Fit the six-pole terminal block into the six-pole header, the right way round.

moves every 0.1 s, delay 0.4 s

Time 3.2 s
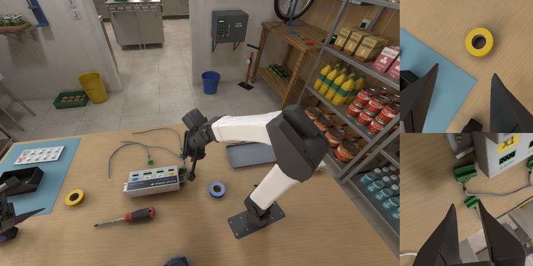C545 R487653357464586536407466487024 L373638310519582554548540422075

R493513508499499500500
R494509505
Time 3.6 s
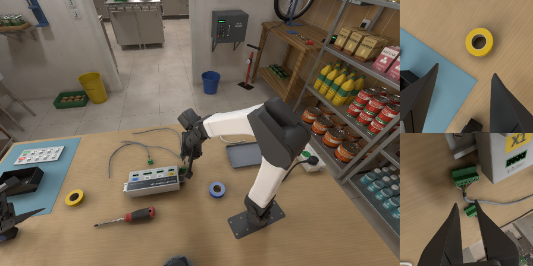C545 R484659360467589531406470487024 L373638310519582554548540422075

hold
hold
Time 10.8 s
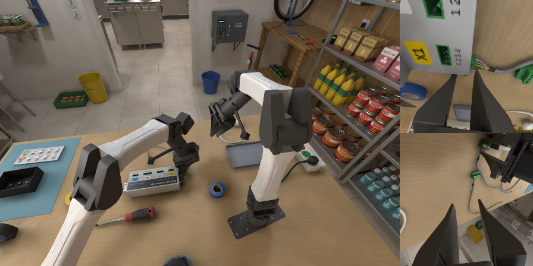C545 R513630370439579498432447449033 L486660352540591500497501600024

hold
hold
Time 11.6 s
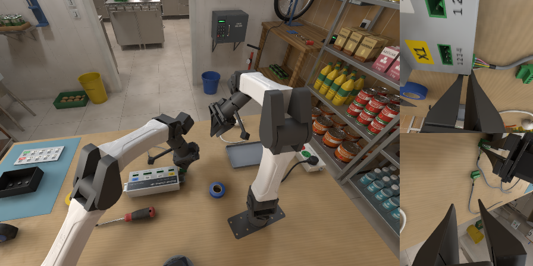C545 R513630370439579498432447449033 L486660351541591500497502600009

L517505498500497501500
L515505498500497501500
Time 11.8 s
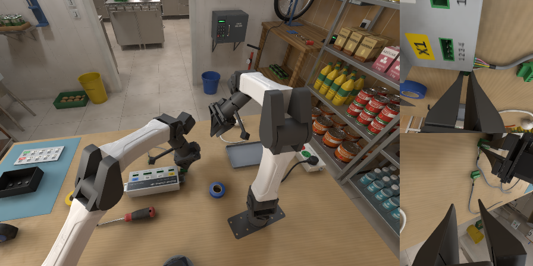C545 R513630370439579498432447449033 L489660351540591501495501600009

L511504499
L509505500500499500513
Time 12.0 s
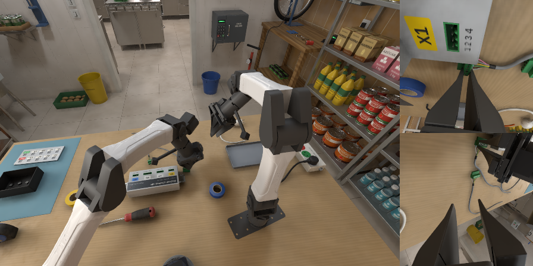C545 R513630370439579498432447449033 L492660351540592502493501600009

L505505499499499500500
L503503499499499500515
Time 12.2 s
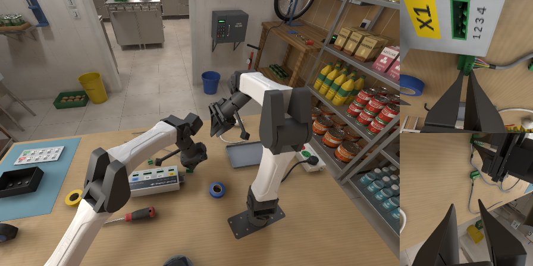C545 R513630370439579498432447449033 L494660351539592503491500600009

L502495499500498500500
L502487499501495500504
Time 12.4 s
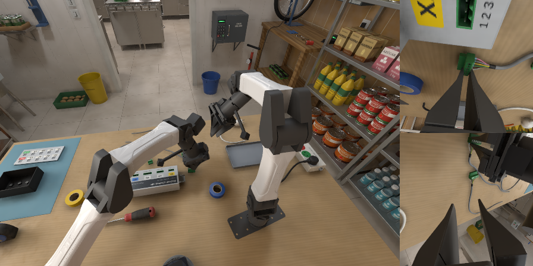C545 R513630370439579498432447449033 L496660351540592504491500600011

L501486498501486500500
L500485498501476499504
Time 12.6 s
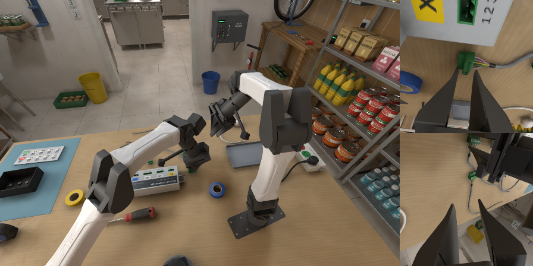C545 R513630370439579498432447449033 L496660351540591504490500599026

L500482498502468498500
L500481498503464498504
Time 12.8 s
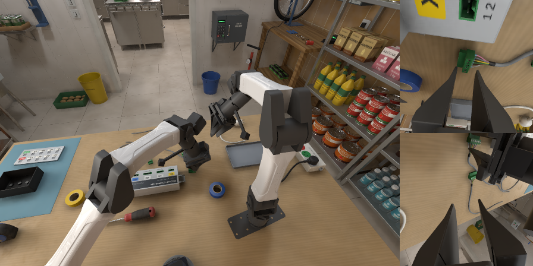C545 R513630370439579498432447449033 L496659351540592505487500599030

L500483498503462499500
L498487496503462499504
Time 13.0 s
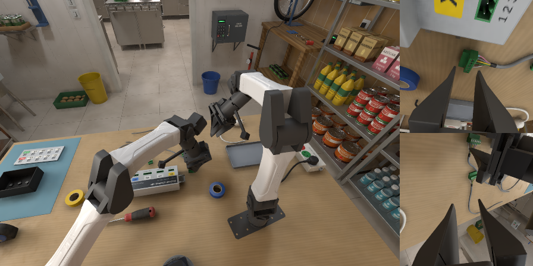C545 R513630370439579498432447449033 L496659350538592508477501597034

L496492495502462499500
L495495493501462500504
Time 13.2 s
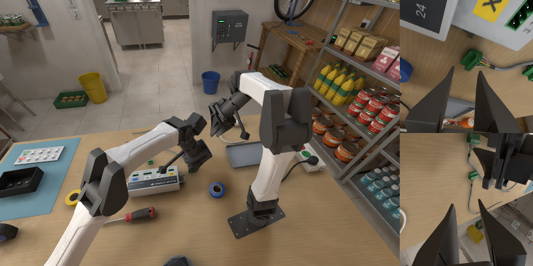C545 R513630370439579498432447449033 L496656350536592517455501589038

L498496496501462500500
L499498497502462500500
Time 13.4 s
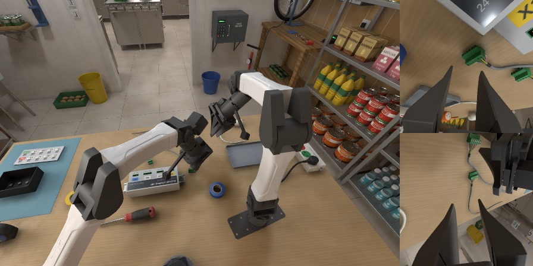C545 R513630370439579498432447449033 L495654349528591530429499570042

L500498499503465499500
L501502499502470500500
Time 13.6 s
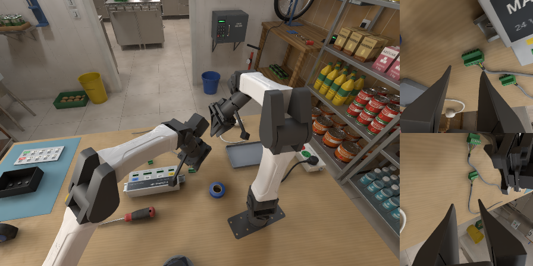C545 R513630370439579498432447449033 L494654348522591535416499554046

L500506498500479501500
L500508498500486501500
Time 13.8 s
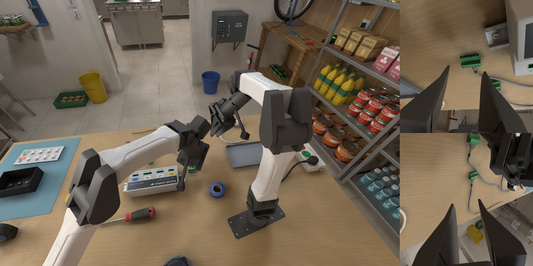C545 R513630370439579498432447449033 L493654347511591539405499531046

hold
L500504499500497501500
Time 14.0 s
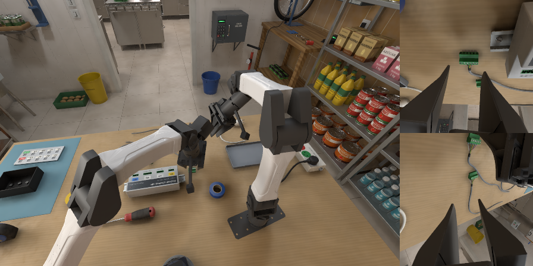C545 R513630370439579498432447449033 L494652347501590543400500503046

L500505499
hold
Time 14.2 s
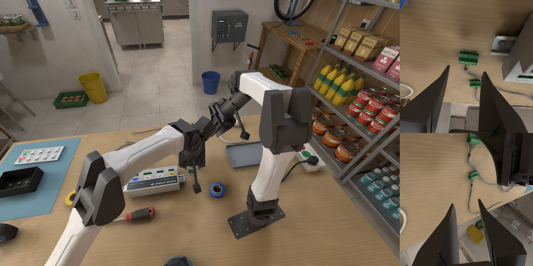C545 R513630370439579498432447449033 L493653347497590543400500495046

L501505500
L499508502
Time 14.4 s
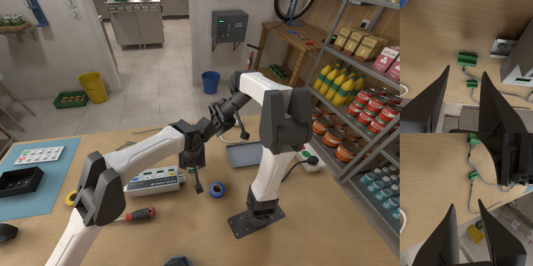C545 R513630370439579498432447449033 L493653347496590543400500491046

L496512503499499501500
L497518504498500500500
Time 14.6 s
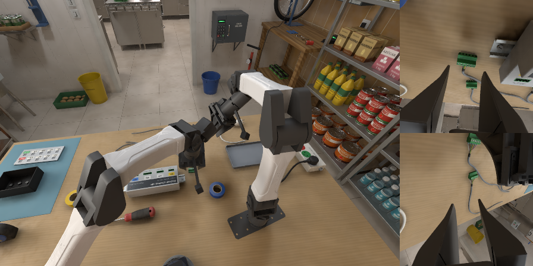C545 R513630370439579498432447449033 L493653347496590543400500490046

L495522505498500500500
L495524506
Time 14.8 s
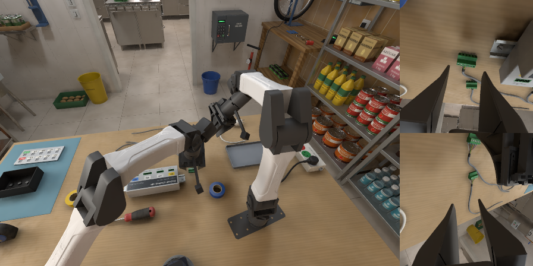C545 R513630370439579498432447449033 L493653347496590543400500490046

L495524506
L497520505
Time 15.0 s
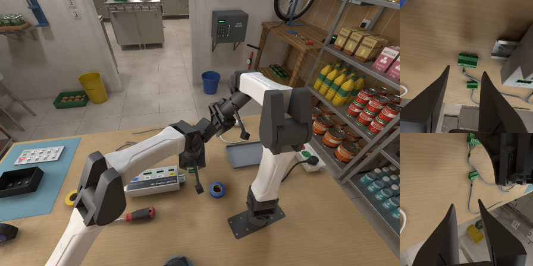C545 R513630370439579498432447449033 L493654348496590543401500490046

L497515503
hold
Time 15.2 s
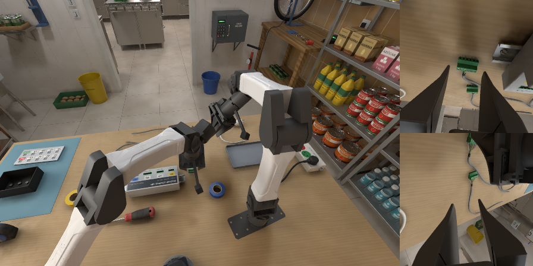C545 R513630370439579498432447449033 L493657349497590543401501490046

hold
hold
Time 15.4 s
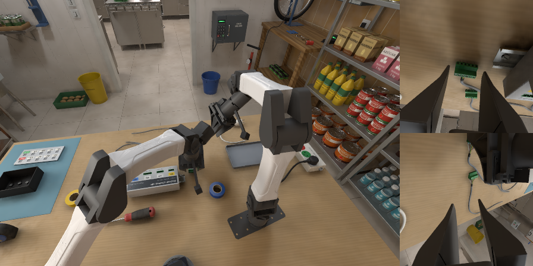C545 R513630370439579498432447449033 L492661350496590543401501490046

L499509499498500500460
L499509499498500500460
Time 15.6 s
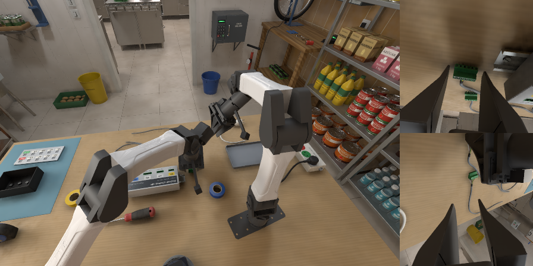C545 R513630370439579498432447449033 L492661351496590543401501490046

L498508499498500501461
hold
R498499503500499502500 L498505499499500501500
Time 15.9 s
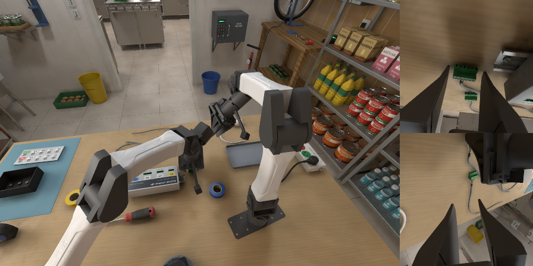C545 R513630370439579498432447449033 L492661351497590543401501490039

R495498506499498502500 L497500499
R489496509499496503500 L495492500502502500500
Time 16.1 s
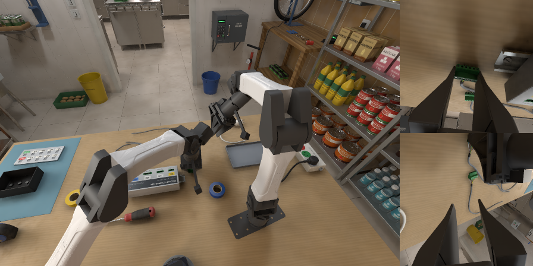C545 R513630370439579498432447449033 L492661351497590543401501490030

R480493513499494504500 L493480499508505499500
R470489508498491505500 L489468500516507498500
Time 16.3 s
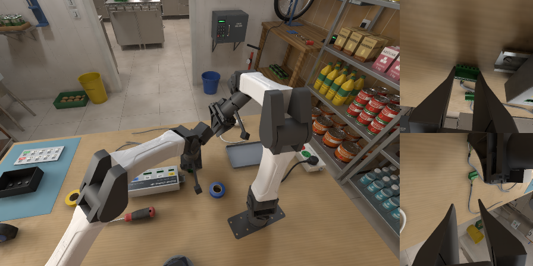C545 R513630370439579498433446449033 L492661351497590543401501490030

R463485499498488506500 L485458503523509496500
R462483487498487507500 L483457502527511495500
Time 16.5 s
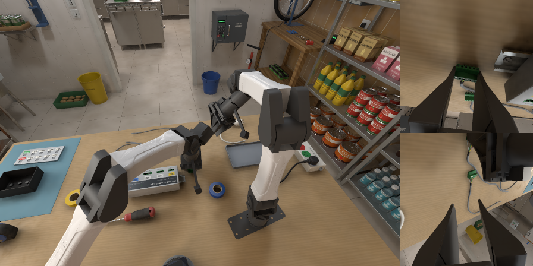C545 R512630372438578496434445448033 L492661351497590544400501491030

R464484478498487507500 L481461499527512495500
R466487472497487507500 L478466497526512496500
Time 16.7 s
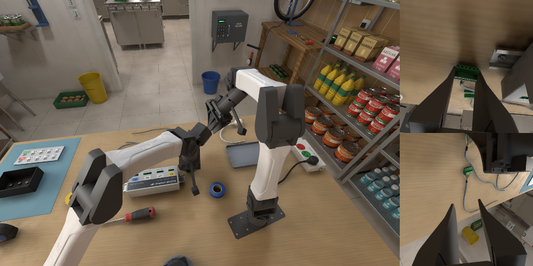C545 R508628374436577494437444446033 L490659350499588548400502494030

R468490468497487507500 L477469495526512497500
R471493468498488507500 L476471496524511497500
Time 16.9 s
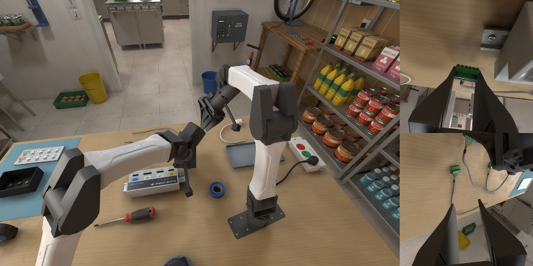C545 R499624372434574486446440440033 L487649351507576565400506504030

R474498469499488506500 L477472497522509497500
R479501475499490505500 L482475498518507497500
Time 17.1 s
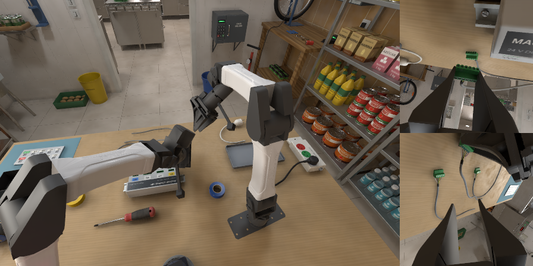C545 R494622368432571481452438438033 L484644351514566574401508511030

R485502484499493505500 L488480498513506497500
R491501491500496504500 L494486499508504498500
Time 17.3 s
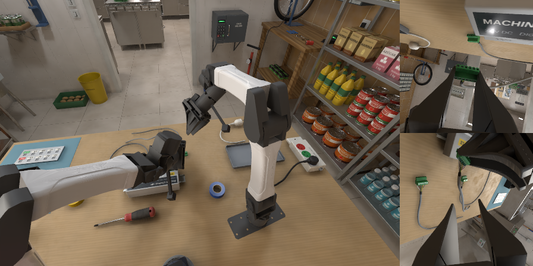C545 R487621361431567472462434435033 L478638350523549584403507522030

hold
hold
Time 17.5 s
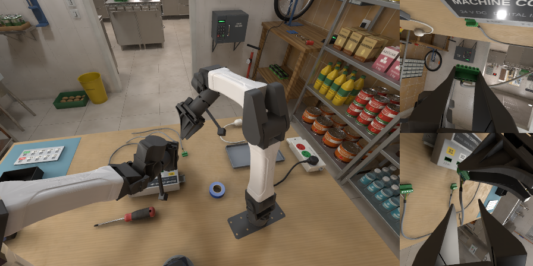C545 R482622356432565466468432433033 L475634349528538588404506528030

R499499498500499501500 L499495500
hold
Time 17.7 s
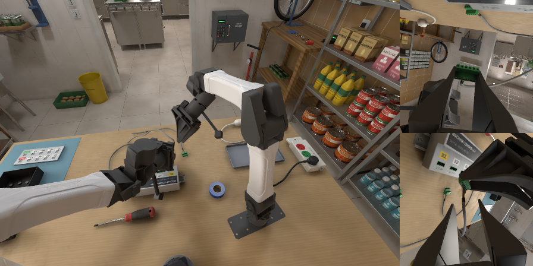C545 R481622354431563464472431433033 L473632349531533589405506531030

hold
R498498497500499502500
